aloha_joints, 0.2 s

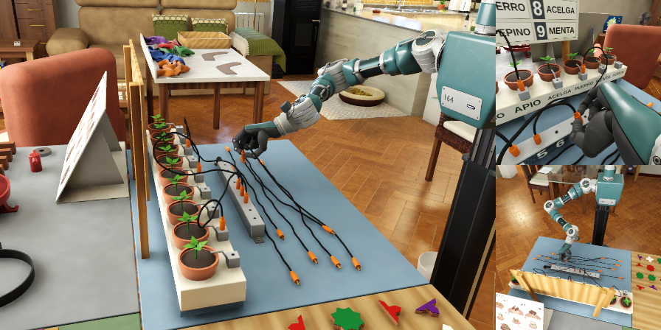R joints 44 57 -65 110 6 -68 126, 608 -239 903, 54 26 -80, 60 -78 15, 1, tips 18 35 106, 18 58 108, 7 45 63, -10 43 55, -22 42 51. Torso joints 716. Base. Camera 998 841 1414, -32 -85 -42, -94 33 5
[0.772, 0.992, -1.132, 1.913, 0.111, -1.183, 2.192, 0.01, 0.018, 0.035, 0.106, 0.018, 0.058, 0.108, 0.007, 0.045, 0.063, -0.010, 0.043, 0.055, -0.022, 0.042, 0.051, 0.716, 0.000, 0.000, 0.000]

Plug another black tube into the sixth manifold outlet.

[0.734, 0.909, -1.091, 1.846, 0.034, -1.162, 2.333, 0.00, 0.019, 0.043, 0.102, 0.020, 0.050, 0.104, 0.007, 0.045, 0.063, -0.010, 0.043, 0.055, -0.021, 0.041, 0.052, 0.716, 0.000, 0.000, 0.000]
